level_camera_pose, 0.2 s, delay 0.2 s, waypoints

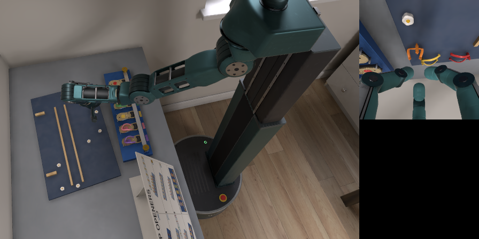R -314 1049 695, -25 76 60, -91 -39 12, 19, tips 0 -18 153, 16 9 152, -15 9 152. Base. Camera 1135, 7 87 49, 100 -9 0
R421762424475576560409461512019t500500500i500500500m500500500 B500500500

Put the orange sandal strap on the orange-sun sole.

R421763424474588541409492460019
